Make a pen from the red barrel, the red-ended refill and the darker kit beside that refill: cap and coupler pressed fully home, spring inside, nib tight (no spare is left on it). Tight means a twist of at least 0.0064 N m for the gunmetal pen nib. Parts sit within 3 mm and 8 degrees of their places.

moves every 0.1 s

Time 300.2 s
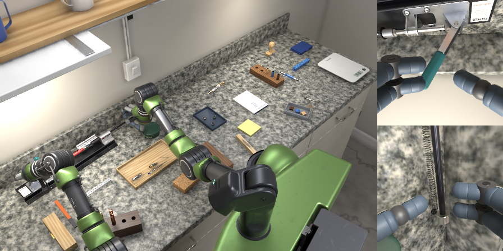C544 R434789557441567544451426547024t500479630i512520630m488520630e507762472 L361769471462571559416499446027t500522630i512478631m488478631e444764382

L506491517516481492500
L505490516515482493500
L504492513512485494500
L504494510509489496500
L503497505506494497500
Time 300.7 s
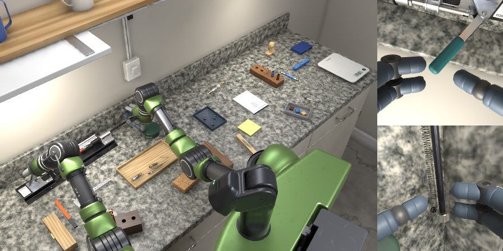C544 R434789557441567545451426546024t500479630i512520630m488520630e507762473 L363766477455564562430518430027t500522630i512478631m488478631e445758387

hold
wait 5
R500498498 L500499498
L500499497
R499498498
Rt500499499 L500499497
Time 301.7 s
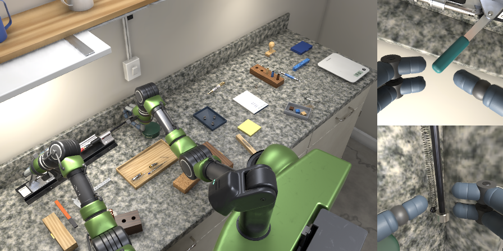C544 R434789557441567545451426546024t500479630i512520630m488520630e507762473 L363766478454563563432521429027t500522630i512478631m488478631e445758387

hold
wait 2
R500501501 L500500499498500503500
R499503503500501499500 L499501500496500506500
R497506506t500501500 L499503502492500510500
R496508508500501498500t500501501 L498504503489500514500
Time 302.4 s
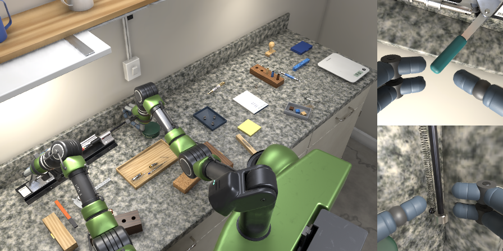C544 R434789558442568545451427547025t500478629i512520630m488520630e506760473 L363766478451563561431515429027t500522630i512478631m488478631e446758388

R495510508 L497505504487500516500
R494512508 L497506505487500517500
R494512506t500502500 L496507505487500517500
R494513505 L496508505488500516500
Rt500503499 L494509507491500512500
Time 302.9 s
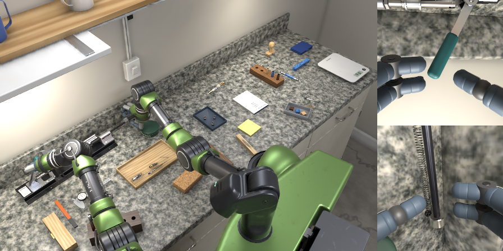C544 R432790560444570544449429549026t500477630i512520630m488520630e504753476 L361768479437560550431488429027t500522630i512478631m488478631e449756390

L492509507494500508500
Rt500503499 L490509508
Rt500503499 L490508507
L491508506
L493506504
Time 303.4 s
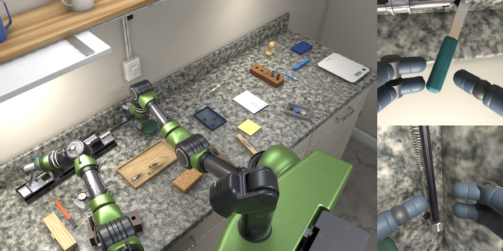C544 R431791560445571544448430550024t500479630i512520630m488520630e503751476 L358772482433558547432479429027t500522630i512478631m488478631e448750393

L496504503
hold
hold
hold
hold
hold
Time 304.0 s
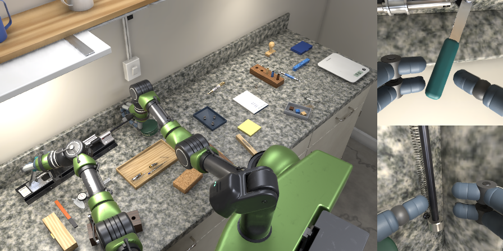C544 R431790561445571544448430549023t500480630i512520630m488520630e503751476 L356773483433558547432480429027t500522630i512478631m488478631e448748393

hold
Rt500501499 L500501501
L500501502
Rt500500499
hold
hold
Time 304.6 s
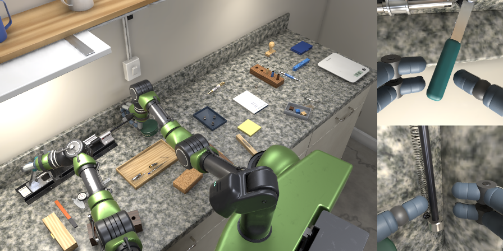C544 R431790561445571544448430549024t500479629i512520630m488520630e503751476 L356773483433558547432479429027t500522630i512478631m488478631e447746394

R500511502
hold
Rt500501500
Ri500499500
R500509502t500504499i500497499m500497499
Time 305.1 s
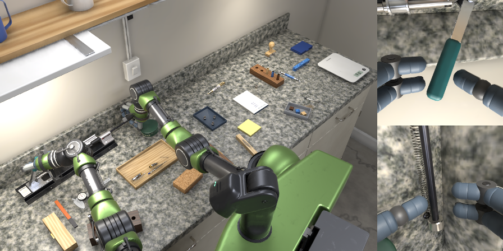C544 R431791561445571544448430549023t500479629i512519630m488520630e503751476 L356773483433558547432480429027t500522630i512478631m488478631e447746394

R499508502t500507497i500494498m500495498
R499505502t500510495i500493497m500493497
R499504502i500494498m500493498
R500501502t500498503i500503502m500502502
R500499502t500494505
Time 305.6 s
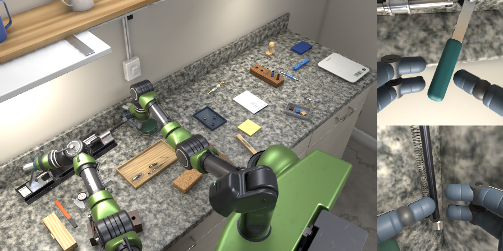C544 R432790561444571544449429549012t500485627i512514629m488514629e504752476 L356773484433558547432479429027t500522630i512478631m488478631e448746394

R500497501t500493505
R499496500t500495503
R499494499502500502500
R500493498502501501500
R500494497502502499500t500501500
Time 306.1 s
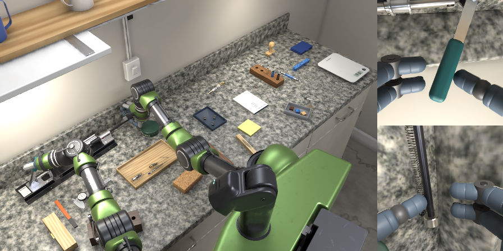C544 R431789562443569545450428548023t500478632i512518631m488517630e504754476 L356773484433558547432479429027t500522630i512478631m488478631e448747394

R501496495503504496500t500502499
R501498493503507493500t500503498
R501501492504509490500t500503498
R502503492504511488500
R502503492504510488500
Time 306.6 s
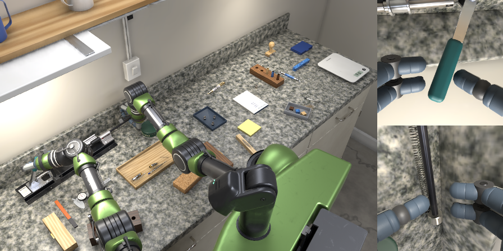C544 R432789560456572553447431550020t500481630i512518631m488517630e501754473 L356773484433558547432479429027t500522630i512478631m488478631e448747394

R502503492504509490500
R502501494503507492500
hold
hold
hold
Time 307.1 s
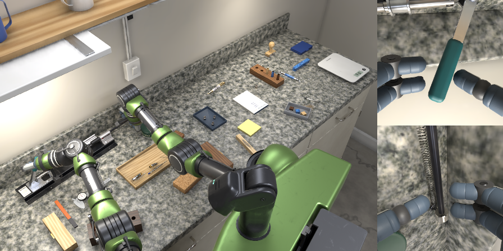C544 R432790559466574558445434552019t500481630i512518631m488517630e498753471 L356773484433558547432479429027t500522630i512478631m488478631e448747394

R501499498
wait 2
R501500499t500502499i500499500m500499500
R500501500t500505498i500496499m500497499
R500503502501501500500t500502499i500498499m500499499
R500504503t500505497i500496498m500496498
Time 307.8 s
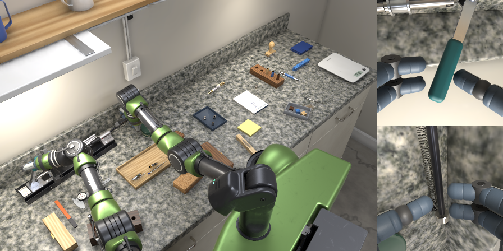C544 R432791559467574558445434552014t500484628i512515630m488516630e498752471 L356773484433558547432479429027t500522630i512478631m488478631e448747394

R499505503t500499501i500501500m500500501
R499505503i500501501
R500505502500501499500
R500504502
hold
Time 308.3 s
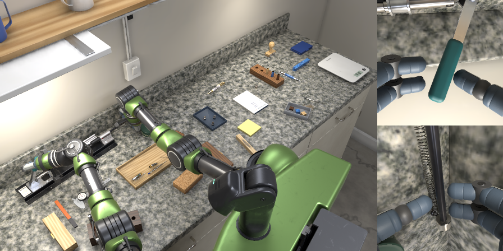C544 R432794561468574559445435553015t500483629i512516630m488515631e497749472 L356773484433558547432479429027t500522630i512478631m488478631e448747394

R500500499501500500500
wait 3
Rt500499501
hold
L501499497
hold
hold
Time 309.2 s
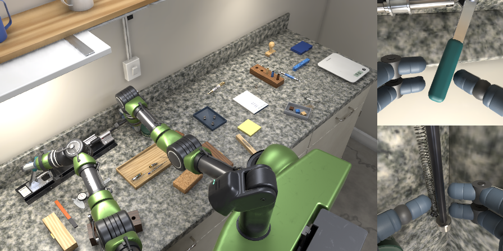C544 R432794562468574560445434552016t500482630i512516631m488515631e497749472 L356773484433558547432479429027t500522630i512478631m488478631e448747394

Ri500496500m500496500
Ri500495500m500495500
Rt500501500i500495500m500495500
Ri500495500m500495500
Ri500495500m500499500
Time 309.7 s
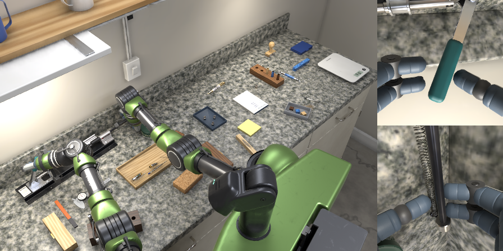C544 R432794562468574560445434552011t500482630i512510631m488511631e497749472 L356773484433558547432479429027t500522630i512478631m488478631e448747394

Ri500495500m500500499
Ri500495500
Rt500508495i500496497m500493496
Rt500515490i500491493m500487493
Rt500520486i500487490m500483491
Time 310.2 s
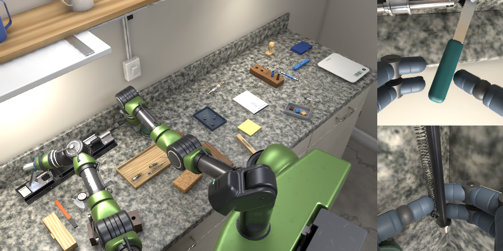C544 R432794562468574559445434552005t500486627i512506630m488510630e497749472 L356773484433558547432479429027t500522630i512478631m488478631e448747394

Rt500517489m500484491
Rt500515491m500483490
Rt500514493
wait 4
R502495497
hold
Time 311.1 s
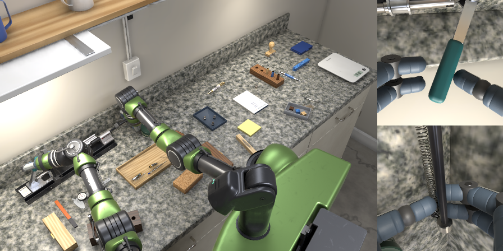C544 R432794562468574559445435552003t500488626i512505630m488510631e497749472 L356773484433558547432479429027t500522630i512478631m488478631e448747394

hold
hold
Rt500513493i500489490m500483489
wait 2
L500497495
L499496492
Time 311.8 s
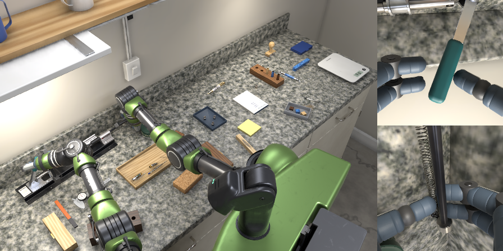C544 R432794562468574559445435552003t500488626i512505630m488510631e497749472 L356773484433558547432479429027t500522630i512478631m488478631e448747394

L497494490
L496494488
Rt500513494i500488489m500482488 L495492488
L494492488
L493492488501500499500
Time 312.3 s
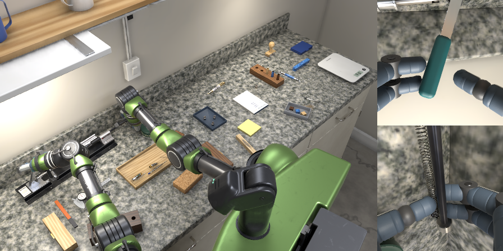C544 R432794562469574559445435552003t500487627i512504630m488510631e497749472 L354771481433558547432479429028t500522630i512478631m488476632e447750392

R501496497 L492492487503500498500m500503499
L492493487504500497500t500501499m500504498
L491494486505500496500
L491495486507500494500i500501499m500504498
L491496487509500492500m500504498
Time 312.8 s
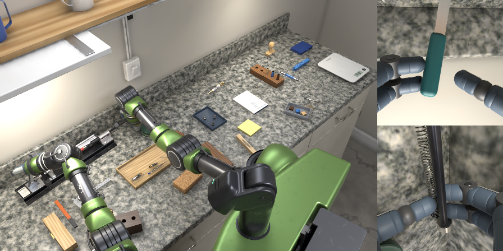C544 R432794562468574559445435552003t500487627i512504630m488510631e497749472 L350770477436558551431487428029t500523629i512477631m488477631e445753389

L491497486511500490500
Rt500512495m500482487 L490498485513500489500i500502499m500505498
L489498485513500488500i500503499
L488499484513500488500i500504499m500508497
L488500483513499488500i500506499m500509497
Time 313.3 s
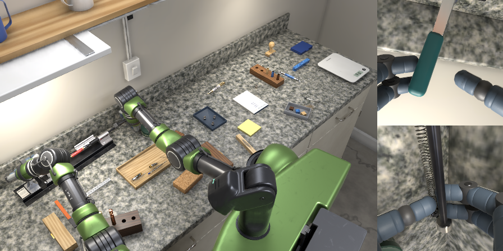C544 R431793561468574559445435552003t500487627i512504630m488510631e496749472 L348770474445559560431509428032t500523629i512472632m488475632e441756385

L488501483514499488500i500509498m500509496
L487502482514500488500i500512497
L486503482513500488500i500514496m500510495
Rt500511496i500488488 L485503481512500489500i500516495
Rt500515490i500490492m500485491 L485504480511500490500i500518495m500511495
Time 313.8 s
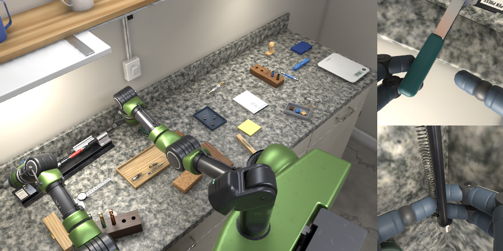C544 R430793560468574559445435552002t500488626i512504630m488510630e496749471 L345771472454556569434531431033t500523629i512469632m488476631e436757381

L485504480509500492500i500520494
L485505479506500494500i500522494m500511495
L485505480504500496500i500523493
L486505480503500498500i500525491m500512494
L487505482i500527490
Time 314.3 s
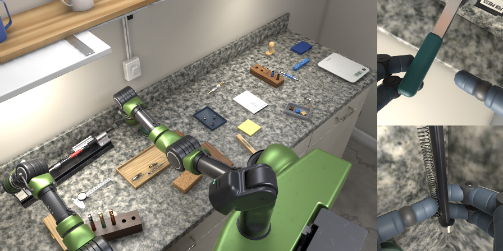C544 R430793560468574559445435552001t500489625i512505629m488510631e496749471 L343771469458554573437539434034t500523629i512468633m488476631e433758378

Li500528490m500512494
L491505485i500530489
Li500531487m500512493
Li500532486
Li500533485
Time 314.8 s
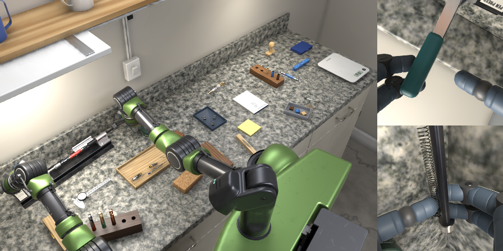C544 R430793560467574559445435552001t500489625i512505629m488510631e496749471 L342771469458554573437540434031t500523629i512470632m488479630e433758378

Li500533485m500511494
Li500534484
R510499506 Li500534483
Lm500508495
L491506485500500500500i500533482m500507495
L490506484
L489506482i500533481m500506495
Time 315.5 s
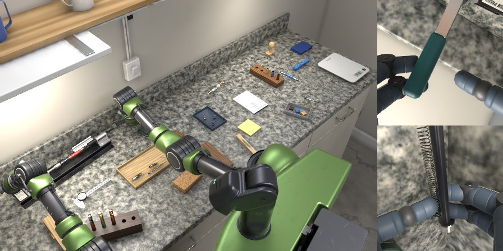C544 R429793559467574559445435552001t500489625i512505629m488510631e496749471 L342771469458554573437541434029t500523629i512473632m488481629e433758378

L487506480m500505496
L486506479i500533481m500504497
L485506478m500503497
L485506477i500533480
L484506477m500502498
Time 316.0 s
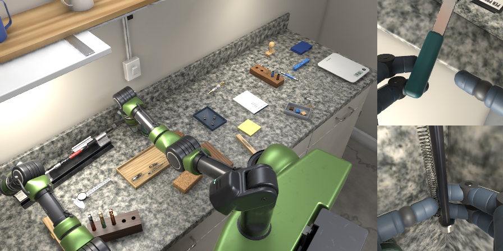C544 R429793559467574559445434552001t500489625i512505629m488510631e496749471 L341771467459554573437541434029t500523629i512472632m488482629e432758377

L484506477m500502498
L485506477m500501498
L485505478
Lm500501498
Lm500501499
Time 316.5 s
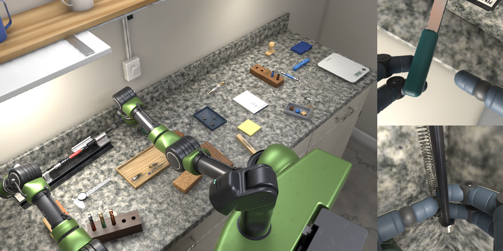C544 R429793559467574559445434551001t500489625i512505629m488510631e495749471 L339772465459554573437541434031t500523629i512469632m488480629e431758376

Lm500501499
Lm500500499
Li500537479
hold
hold
Lm500500499
hold
hold
Lm500500499
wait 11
Lm500500499
hold
hold
Lm500499499
hold
Lm500500499
Lm500500499
hold
Lm500500499
Lm500500499
Lm500501500
hold
hold
hold
hold
hold
Lm500500498
hold
hold
hold
Lm500501499
hold
hold
hold
L488505482
L487505481500500500500
L485506480501500499500
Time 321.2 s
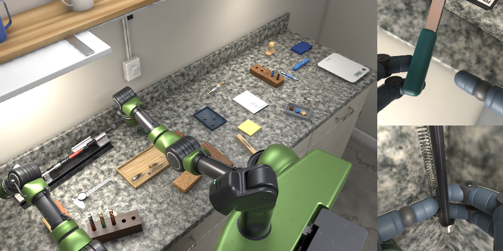C544 R429793559467574559445434551001t500489625i512505629m488510631e495749471 L339772465459554574437541434033t500523629i512468632m488478631e431759376

L484506478m500501498
L483507477502499499500
L482507477502499499500i500538479
L482507477502499498500m500502498
L482507477
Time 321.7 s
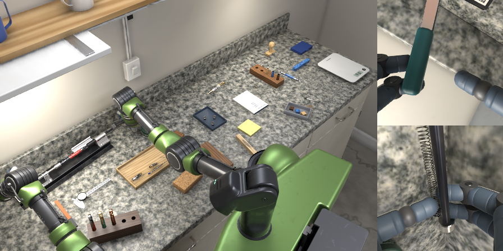C544 R429793559467574559445434551001t500489625i512505629m488510631e495749471 L337772463459553575438544435034t500523629i512466632m488477631e430759374

L482506477501500498500
L482506477m500503498
L482506477502500499500
L482506477
hold
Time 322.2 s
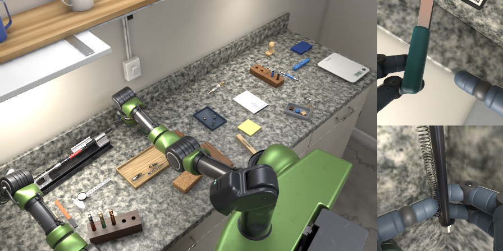C544 R429793559467574559445434551001t500489624i512505629m488510631e495749471 L335773461461552576438546436035t500523629i512465633m488477631e429759373

Lm500504497
hold
Lm500505497
hold
hold
Lm500506496
hold
hold
Lm500506496
hold
hold
Lm500507495
hold
hold
hold
hold
Lm500507495
hold
hold
Lm500508496
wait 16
Lm500508495
hold
hold
hold
hold
hold
hold
hold
hold
hold
hold
hold
hold
hold
hold
hold
L486505480
L485505479
L485506478
L484506477
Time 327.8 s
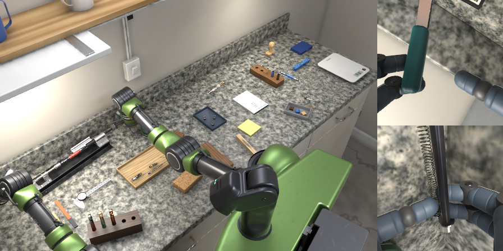C544 R428793558467574559444434551001t500489624i512505629m488510631e495749470 L335773461461552576438546437035t500523629i512464633m488478631e429759372

L484507477m500509495
L483507477
hold
L484506478500499499500
hold
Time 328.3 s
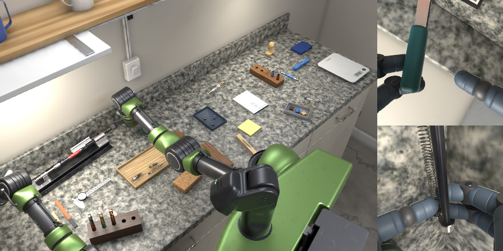C544 R428792558467574559444434551001t500489624i512505629m488510631e495749470 L334773460461552576438546436035t500523629i512463633m488478631e428759372

hold
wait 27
L487506481m500510494
L489505483500499501500
L492504486499499501500
L494504489
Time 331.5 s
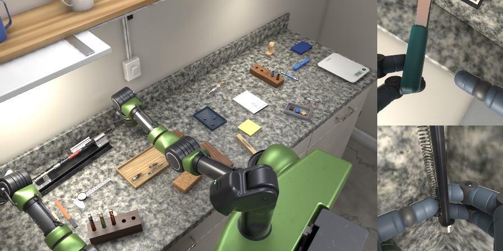C544 R428793558467574559444434551001t500489624i512505629m488510631e495749470 L334773460460552575439546436035t500523629i512464633m488479630e429759373

L497503491499500501500m500509495
L498503493499500502500
L500502495498500502500m500506496
L501502496498500502500
L503502497498500502500m500502498
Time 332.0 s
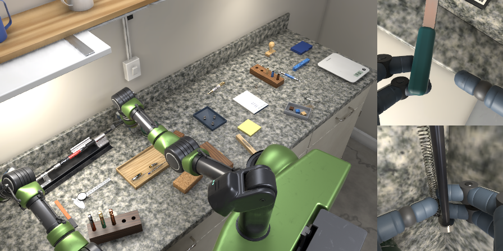C544 R428793558467574559444435551001t500489625i512505629m488510631e495749471 L336772462459553574438544435028t500523629i512471631m488485628e430758374

L503502498498500502500m500499499
L503502498498500502500m500497500
L502502498m500496501
Lm500495502
Lm500495503
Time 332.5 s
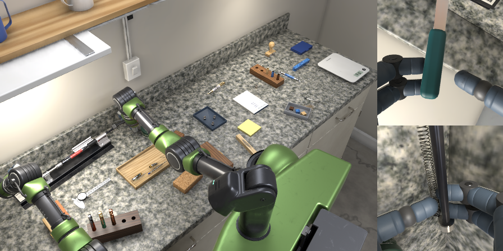C544 R429793559468574559444435551001t500489625i512504629m488510631e496749471 L339772465458553573437542434024t500523629i512481629m488482628e432758376

L497504492499500501500i500525483
L496504491i500524484
Lm500499501
Li500523485
hold
Li500522486
hold
Li500521487
L496504491
R509498505 L497504492i500520488
R507498504 L497503493
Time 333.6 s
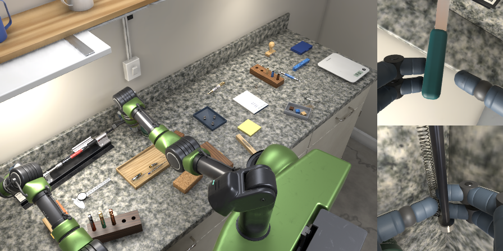C544 R429793559468574559444435551001t500489625i512504629m488510631e496749471 L339771466458553573437541434026t500523629i512481629m488479631e432759376

R506498502 L498503494i500520489
R504498500 L498503495i500519489
R503498499 L498503496i500518490
R502498498 L498503496
R502498498 L498503496i500516491
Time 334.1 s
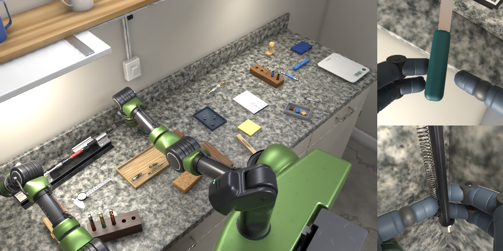C544 R429793559468574559445435552001t500489625i512505629m488510631e496750471 L340771467458553573437541434025t500523629i512484628m488479631e432758377

Li500514492
Li500513493
Li500511494
Li500510495
Li500509496
Li500508497
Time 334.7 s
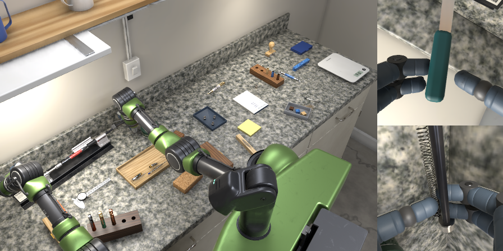C544 R429793559468574559445435552001t500489625i512505629m488510631e496750471 L339771466458553573437541434025t500523629i512484628m488479631e432758377

Li500508498
Li500507498
Li500506498
Rt500510494i500492494m500487492 Li500506499
Rt500503498i500497498m500495497 Li500505499
Rt500499500i500501500m500501500 Li500505499
Rt500498500i500502500m500502500 Li500505499
Rt500497500i500503499m500503499 Li500505499
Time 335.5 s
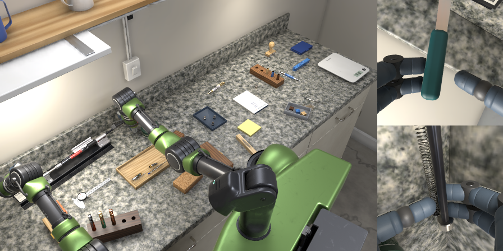C544 R429793559468574559445434552006t500486625i512507631m488512632e496750471 L339772466458554573437541434026t500523629i512480630m488479631e432758376

Rt500496500i500504499m500504499
Rt500493502i500511499m500508499 Li500505499
Rt500492504i500513500m500508499 L499502497
Rt500495503i500509500m500504499 Li500504500
Rt500500502i500503501
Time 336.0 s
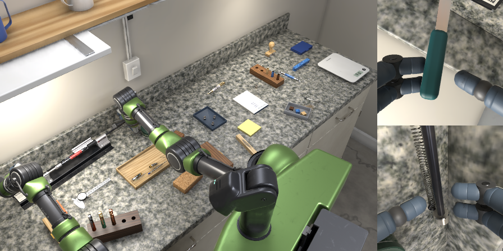C544 R430793559468574560446434552025t500478629i512519630m488520631e496750471 L339772466458554573437541434027t500523629i512479630m488479631e432758376

Rt500503501m500499500
Li500504499
Rm500499500
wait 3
R500499498
R500500498
Li500504498
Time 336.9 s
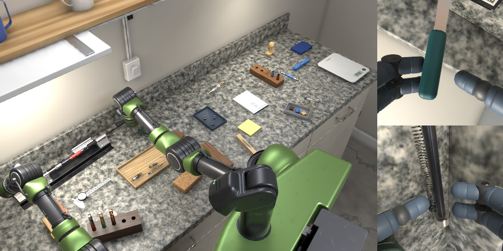C544 R430793559468574560446434552021t500481629i512519631m488519631e496750471 L339772466458554573437541434027t500523629i512478631m488479631e432758376

R500500498
hold
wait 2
R502497496
R503494494499499501500
R505489490499498502500 Li500505499
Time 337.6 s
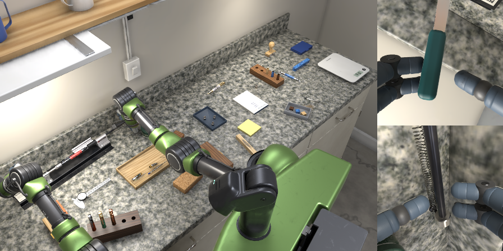C544 R430793559468574559446434552021t500481629i512519631m488519631e496751471 L339772466458554573437541434028t500523629i512478630m488479631e432758376

R507485487498497503500
R506484483498497503500 L502500499498500501500
R502484480498496503500 L505498502497500503500
R495487477498497503500 L509496505494500505500
R489490474498497503500 L512494508492501507500
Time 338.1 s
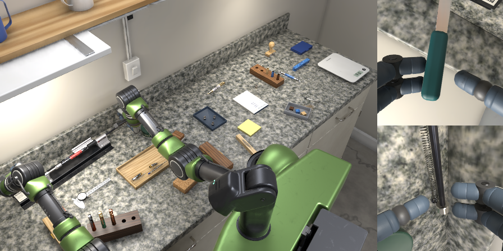C544 R431788553462574556446433552021t500481629i512519631m488519631e498758468 L340771466456555571436537433026t500523629i512480630m488479631e433758377

R485492473498497503500 L515492511490501510500
R483493472499497503500 L516492512488500512500i500498500
R482494472499497503500 L517494513486500514500i500496501
R481495471499497503500 L516496514484500515500
R481495472498497502500 L515497514482500516500
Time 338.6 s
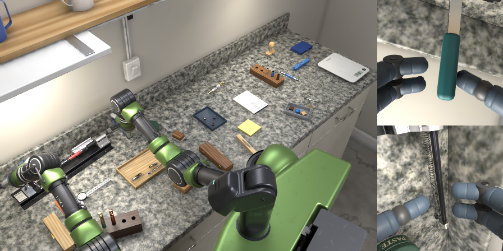C544 R424786543457573553447432551021t500481629i512519631m488519631e496761464 L345770471448558563432516429027t500523629i512480630m488479631e438757382

R481495471498497503500 L515499514482500517500
R481495471498497503500 L515501514483500517500
R481496472498497503500 L516502514485500515500
R481495472 L515504514488500512500
R482496474499497502500 L514506512491500508500
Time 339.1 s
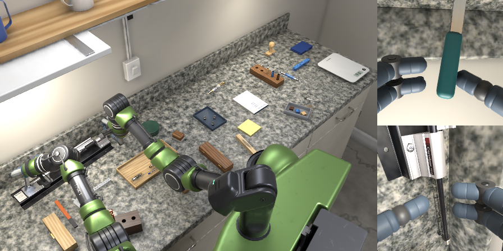C544 R416784532453573550447432550021t500481629i512519631m488519631e493763460 L350770477436558550432486428027t500523629i512479630m488479631e444754389

R486496478499498502500 L512508510495500505500
R489496483499498502500 L511508508
L509507506
R497498494 L507506505
L506505503
